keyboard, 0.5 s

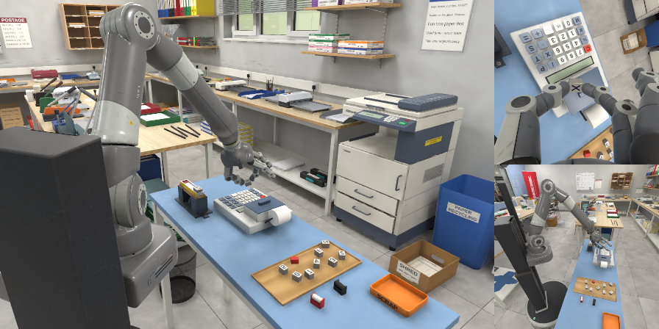R -2 515 1182, 26 87 41, 94 -33 11, 18, tips 0 -23 175, 30 95 176, 0 18 177, -30 94 176. Base. Camera 694, 0 36 93, 100 0 0

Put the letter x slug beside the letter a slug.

> a111 f3 w63 k8 q11 j4 x15 middle 0 1 0
